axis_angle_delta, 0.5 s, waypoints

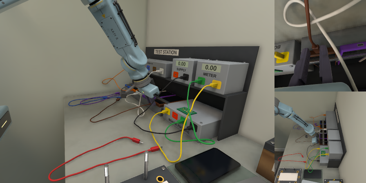R 698 63 59, 42 0 -91, 1 100 0, 20. Base. Camera 380 -433 275, 44 85 -28, 89 -45 2

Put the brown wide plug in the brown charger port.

position: -2.6 3.4 2.5; rotation: 0.00 0.00 1.00 7.3
base: 0.0 0.0 0.0
